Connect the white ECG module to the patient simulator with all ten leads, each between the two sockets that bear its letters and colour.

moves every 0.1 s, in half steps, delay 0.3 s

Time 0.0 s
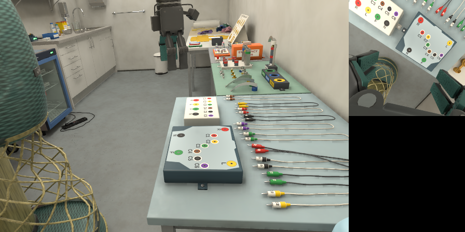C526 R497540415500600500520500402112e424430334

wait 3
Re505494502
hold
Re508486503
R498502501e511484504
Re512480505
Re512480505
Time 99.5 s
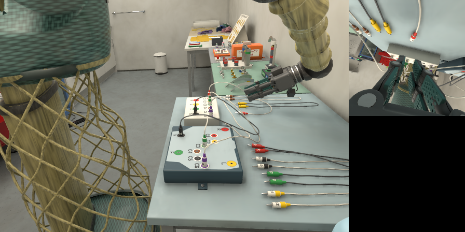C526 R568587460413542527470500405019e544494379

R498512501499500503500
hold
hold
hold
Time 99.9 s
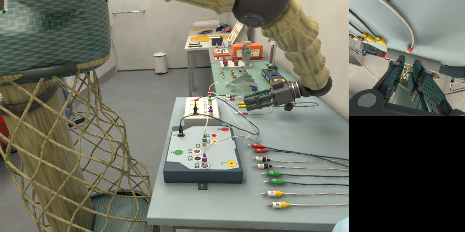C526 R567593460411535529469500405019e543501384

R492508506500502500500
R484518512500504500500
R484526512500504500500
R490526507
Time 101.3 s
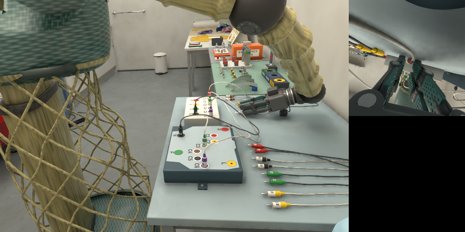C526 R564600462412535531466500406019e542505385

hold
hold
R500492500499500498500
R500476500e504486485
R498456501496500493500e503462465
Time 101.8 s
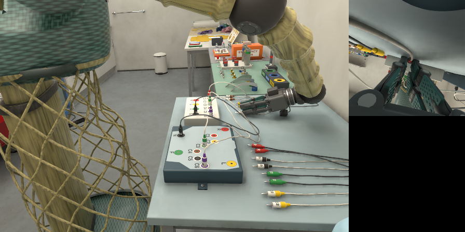C526 R564600462412535532466500406011e542505385

R494438501495500485500
R493426504492502475500
R490420503489502470500
R490418503489502468500e502394445
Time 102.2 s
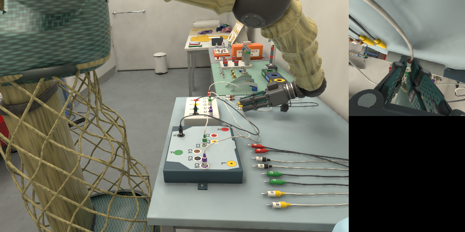C526 R564591462414541531466500406011e543496378

R490418503489502468500e495398449
R487424497486502467500
R487430491486502467500e487402460
R479440484487502469500
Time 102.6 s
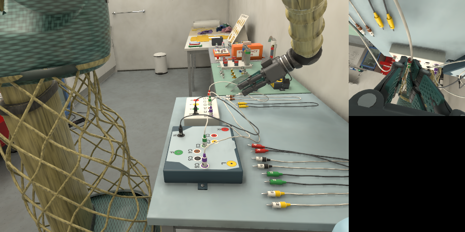C526 R562574463427563528464500407011e544473366

R474450475489502468500
R468462462489502468500
R462474450487502469500e467420456
R455486440484502468500e464428453
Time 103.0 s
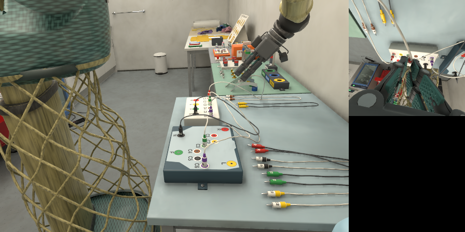C526 R558561460447582522463500407011e540452357

R449496429484502468500e460436451
R447502424487502469500
R446506422485502469500
R446506422484502468500e460444468
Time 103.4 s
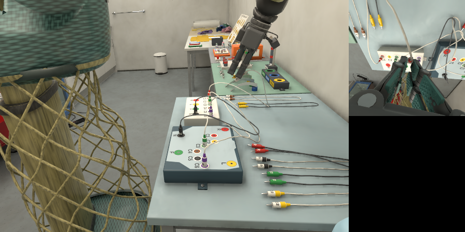C526 R548557447469594513461500408011e531436346

R448506421484502468500e460458464
R447508419482502469500e464472464
R448512421482502469500e470488466
R449528429484502468500e481516467
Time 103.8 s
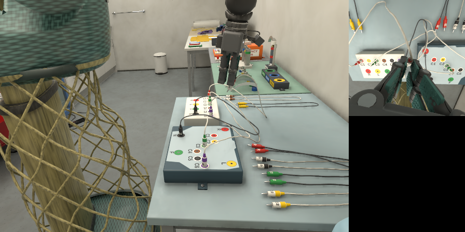C526 R536559430493600504459501409011e522424337

R454550442484502468500e504548480
R461568461486502471500
R471576483489502478500
R482572495492502484500
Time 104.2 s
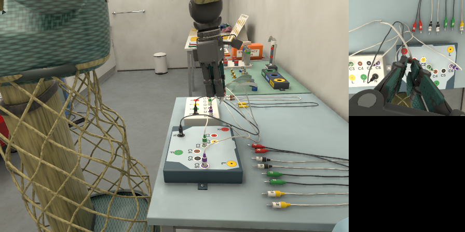C526 R525565415517598493458501409011e518427330

R487560500492500488500
R489542501496500493500
R494524501498500496500
R497512499499500498500
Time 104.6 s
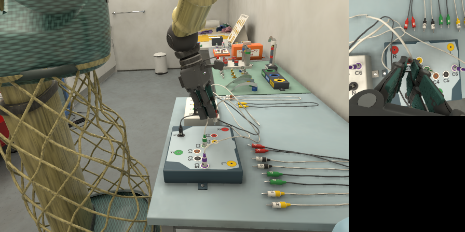C526 R520580412530594486457500410011e526444335

hold
hold
hold
hold
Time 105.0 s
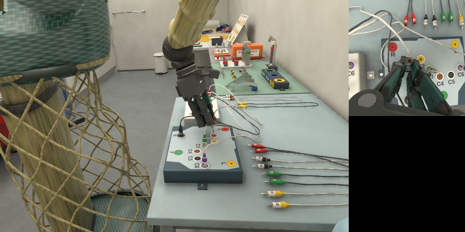C526 R519583412532594485457500410011e528448336

R502504499
R504508498
R502510499
R500510500499500498500
R499510503
